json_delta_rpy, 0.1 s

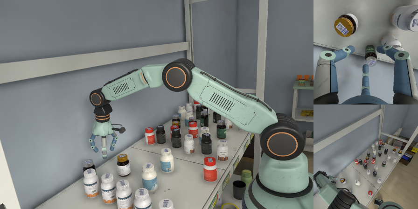R 638 -186 150, 12 -4 -99, 65 76 5, 61, tips 0 -38 146, 33 19 147, -33 19 146. Base. Camera 283 696 601, 11 -96 -27, -99 -9 -8

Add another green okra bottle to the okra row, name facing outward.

{"base": {"forward": 3.4, "left": 6.0, "turn_left": 0.0}}
